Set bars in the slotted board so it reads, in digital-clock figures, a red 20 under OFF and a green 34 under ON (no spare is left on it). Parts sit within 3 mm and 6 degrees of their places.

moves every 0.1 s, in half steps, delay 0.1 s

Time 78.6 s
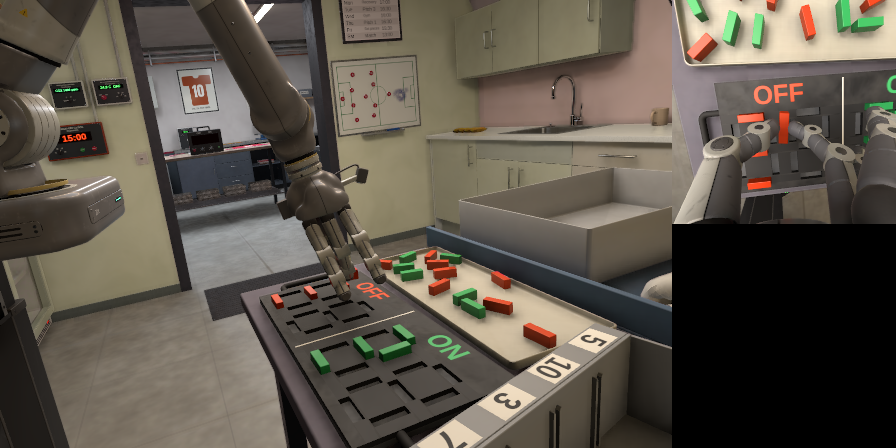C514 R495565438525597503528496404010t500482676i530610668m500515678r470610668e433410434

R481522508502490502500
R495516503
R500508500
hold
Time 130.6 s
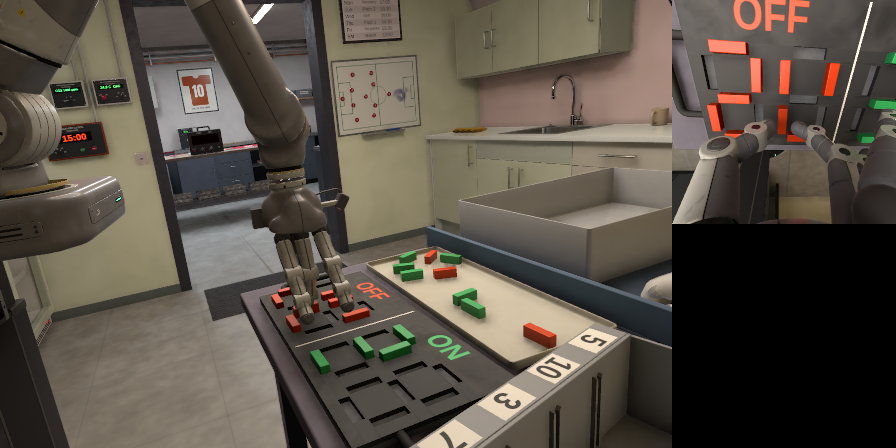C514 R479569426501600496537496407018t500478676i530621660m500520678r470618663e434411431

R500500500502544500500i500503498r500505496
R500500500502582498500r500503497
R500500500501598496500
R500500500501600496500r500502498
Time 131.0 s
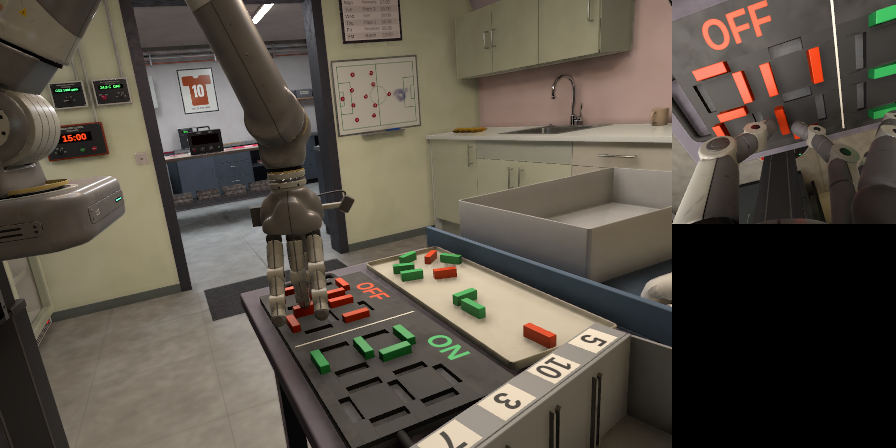C514 R479569426501600497495497400020t500477676i530624658m500521678r470622659e434412434

R500500500500600498500i500502498r500504496e498506535
R500500500500602498500i500502498
R500498500501602496500
R500500500502592498500
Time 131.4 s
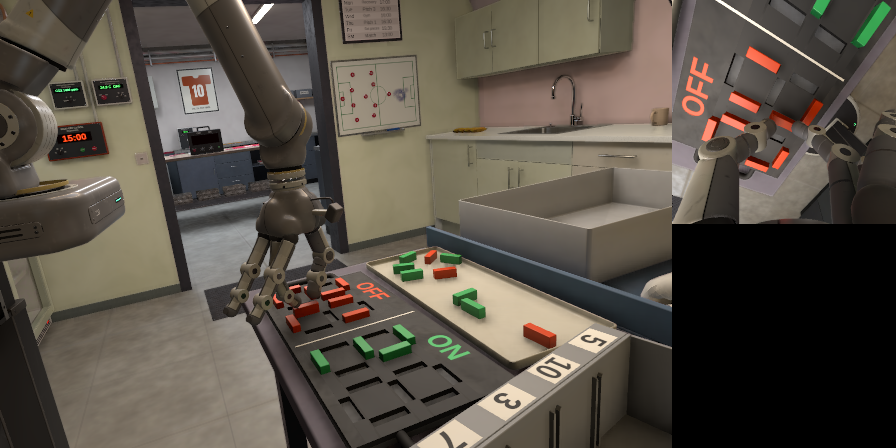C514 R479569426501600497425499433020t500477676i530623659m500521678r470622660e434413442

R500510500501556504500i500503497
R500518502504518507500
R500518502503500505500
R500518500500498502500t500499500
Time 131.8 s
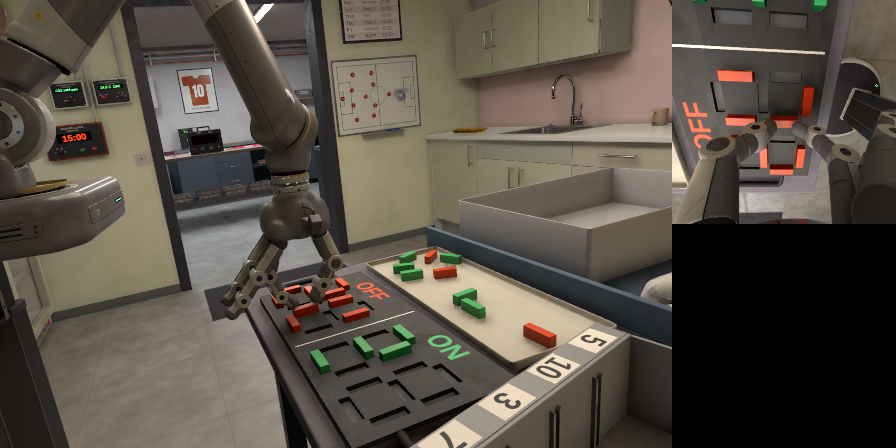C514 R479571426498600499407497464019t500478676i530622659m500521678r470622660e436416447

R500516500
R500516500t500499500
R500516500t500499500m500502502
Rt500494500m500507502
R500506502t500485500m500517502
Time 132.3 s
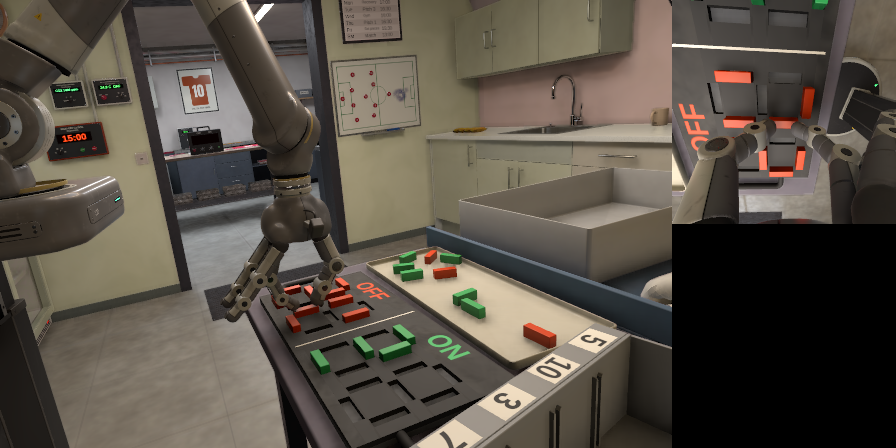C514 R479572426497600499407497464019t500477676i530622659m500520676r470622660e437417447

R500496502t500483500m500519502
R498494500t500488500m500520502
Rt500497500m500506501
Rt500502500m500497500
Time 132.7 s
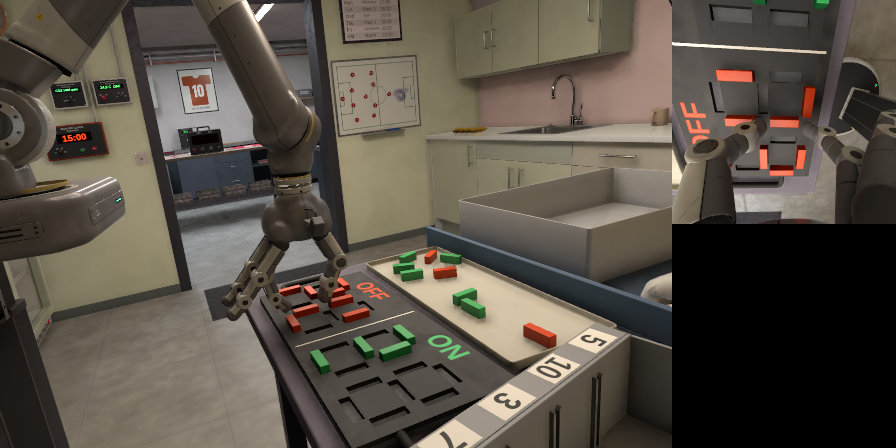C514 R479571426497600499407497463050t500463676i530622659m500536678r470622660e436417448

hold
hold
R500486500m500498500
R503476503t500499500m500500499
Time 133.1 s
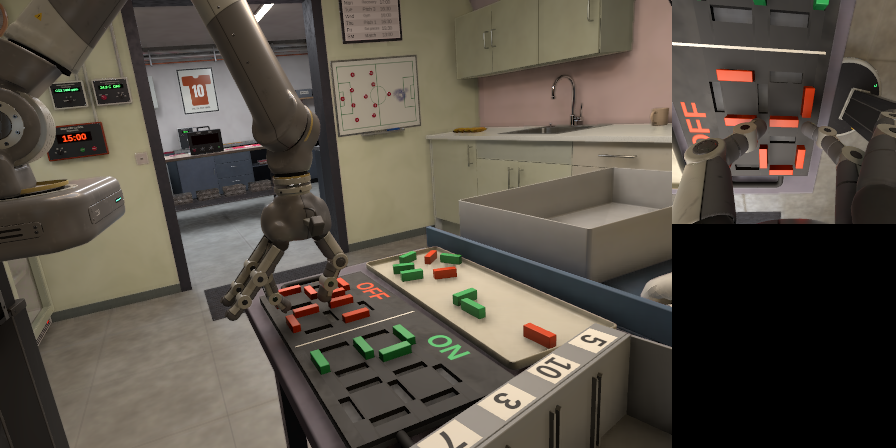C514 R479571426497600499407497463047t500464676i530622659m500534678r470622660e436416447

R522476526500496500500t500499500m500501500
R546482549500492500500m500501500
R562490568500488500500
R568496575500488500500
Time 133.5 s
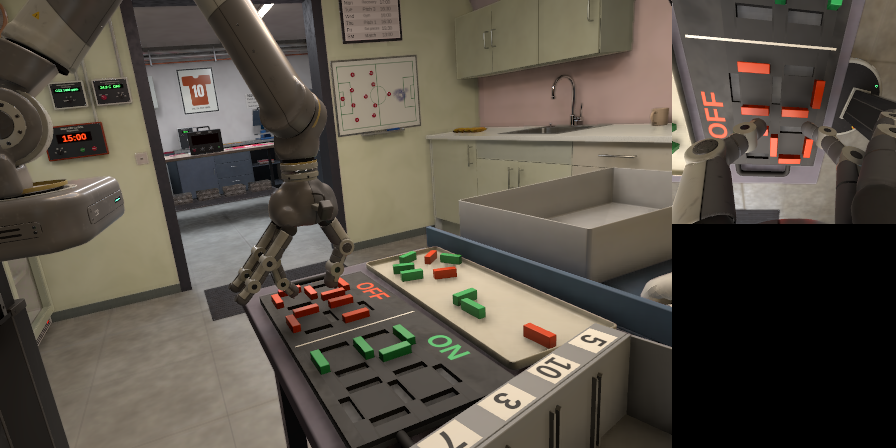C514 R484566432497600499408497460047t500464676i530622659m500534678r470622660e433416451

R570498577500488500500
R571500579500486500500
R571502579500486500500
R571500579502488500500
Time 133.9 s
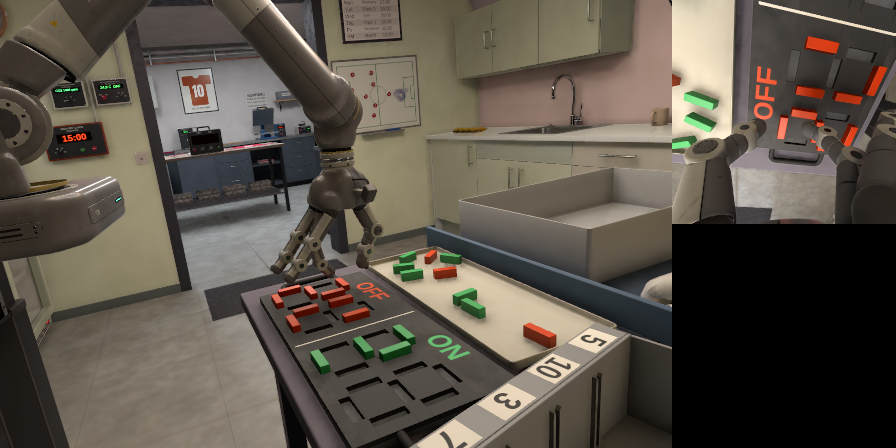C514 R500565449497600498413496451047t500464676i530622659m500534678r470622660e437423460

R571500579502488498500
R570500577502488498500e526544523
R570502577502488500500e529548518
R570502575500488500500e531554518
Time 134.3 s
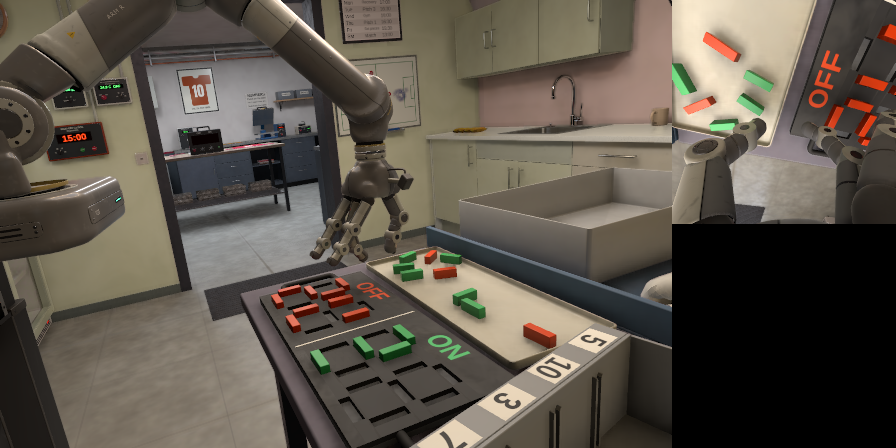C514 R516565466497600498418496443047t500464676i530622659m500534678r470622660e442433467

R562506568500488498500e529554518
R551512556502490498500e524552515
R532516536502494498500e518538508
R518518515e511522502
